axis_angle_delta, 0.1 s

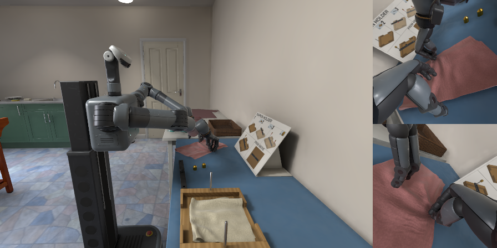R 586 255 15, 1 1 -100, 83 55 1, 0, tips 13 43 122, 23 46 123, 6 49 123, -13 48 121. L 481 371 55, -6 5 -100, -80 59 8, 80, tips 17 1 124, 28 -94 125, 6 -95 125, -17 -95 121. Base. Camera 369 -917 502, 4 97 -25, 100 -4 0

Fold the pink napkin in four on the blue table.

right position: 0.0 -0.1 -0.4; rotation: -0.47 0.75 0.46 0.1; thumb: 0.7 2.7 -1.4; index: -0.1 -1.6 -0.8; middle: 0.0 -0.7 -0.4; ring: 0.0 0.0 0.0
left position: 0.1 0.0 -0.1; gripper: 8.0; thumb: 0.0 0.0 0.0; index: 0.0 0.0 0.0; ring: 0.0 0.0 0.0
base: 0.0 0.0 0.0
